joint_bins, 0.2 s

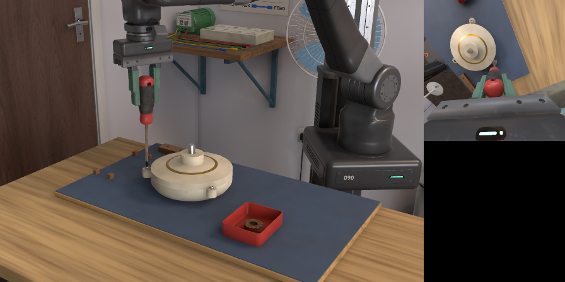R joints 57 49 39 0 92 93, 366 -586 217, 0 0 -100, 50 -87 0, 31. Torso joints 430. Camera 1434 -517 529, -93 6 -36, 6 100 1

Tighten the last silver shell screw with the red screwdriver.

128 128 124 129 131 173 50 128
